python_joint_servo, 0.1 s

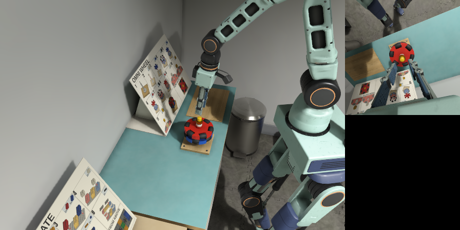R joints 16 13 -13 129 5 34 -5, 370 -177 200, 8 -4 -100, 47 89 0, 40. Torso joints 410. Base. Camera 603 796 996, -10 -76 -65, -99 12 0
arm.servo_j([0.280, 0.219, -0.221, 2.245, 0.093, 0.592, -0.084])
arm.gripper.move(0.040)
torso.move(0.410)
base.move(0.000, 0.000, 0.000)

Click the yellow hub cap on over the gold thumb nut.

arm.servo_j([0.272, 0.196, -0.231, 2.159, 0.069, 0.767, -0.064])
